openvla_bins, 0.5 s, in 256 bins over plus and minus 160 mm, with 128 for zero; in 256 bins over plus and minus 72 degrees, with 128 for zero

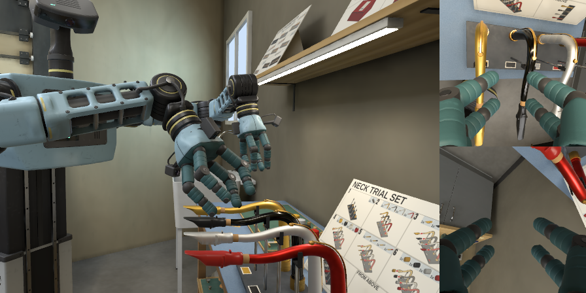R 16 80 521, 52 77 -38, 64 -5 76, 45, tips 18 -31 131, 19 31 131, -19 31 131, -19 -31 131. L 100 51 876, 17 98 -14, 20 -17 -96, 30, tips 18 23 131, 19 -23 131, -19 -23 131, -19 23 131. Base. Camera 427, 1 -100 -7

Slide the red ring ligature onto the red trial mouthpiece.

128 128 128 128 128 128 103 128 128 128 128 128 128 128 128 128 128 128 128 128 128 128 128 128 128 70 128 128 128 128 128 128 128 128 128 128 128 128 115 228 149
